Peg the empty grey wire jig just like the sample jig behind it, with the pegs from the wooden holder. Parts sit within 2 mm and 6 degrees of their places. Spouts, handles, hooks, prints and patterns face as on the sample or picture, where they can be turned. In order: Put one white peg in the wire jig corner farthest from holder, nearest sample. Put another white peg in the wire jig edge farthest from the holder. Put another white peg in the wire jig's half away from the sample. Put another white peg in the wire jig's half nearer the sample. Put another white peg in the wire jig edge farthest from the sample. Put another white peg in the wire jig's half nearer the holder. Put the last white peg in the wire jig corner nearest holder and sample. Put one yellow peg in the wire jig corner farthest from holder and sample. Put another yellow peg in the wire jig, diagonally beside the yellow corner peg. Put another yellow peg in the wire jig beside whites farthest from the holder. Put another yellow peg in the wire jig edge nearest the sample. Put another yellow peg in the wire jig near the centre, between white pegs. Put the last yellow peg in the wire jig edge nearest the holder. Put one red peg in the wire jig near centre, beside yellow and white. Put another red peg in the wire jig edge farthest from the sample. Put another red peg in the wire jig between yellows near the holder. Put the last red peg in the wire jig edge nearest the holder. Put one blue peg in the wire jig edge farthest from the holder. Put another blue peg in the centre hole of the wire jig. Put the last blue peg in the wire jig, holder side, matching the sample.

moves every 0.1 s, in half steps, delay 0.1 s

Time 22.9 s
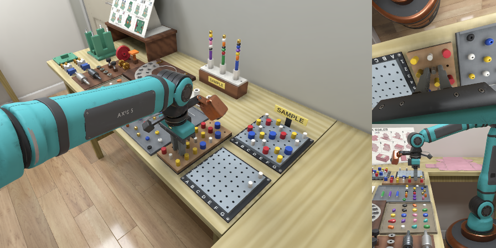C540 R486642381500600500433500574021

hold
hold
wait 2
R499494499
R499488499
R499476499
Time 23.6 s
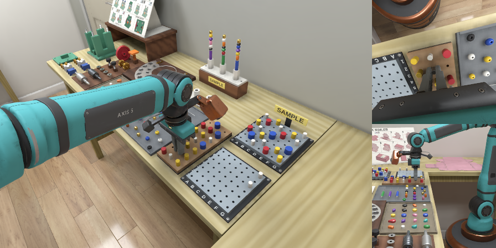C540 R486642381500600500433500574010

R499464499
R504456493
R511454483
R525460466
R539468449
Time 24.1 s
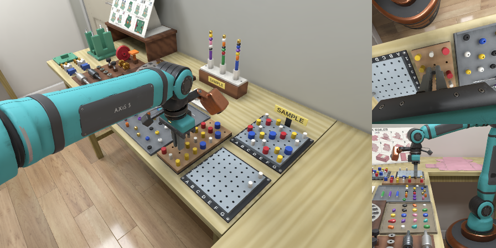C540 R487635380500600500433500574010

R554480433
R563488419
R567494412
R570498409
R567498412
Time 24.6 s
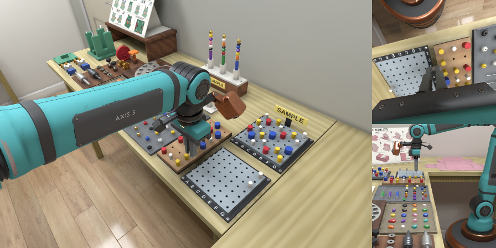C540 R498631367499600501433499574010

R564498418
R552504431
R540514447
R524524468
R512532484
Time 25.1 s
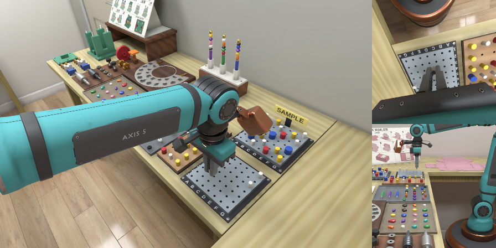C540 R510632351499600501433499574010

R503530494
R499524499
R499514499
hold
hold
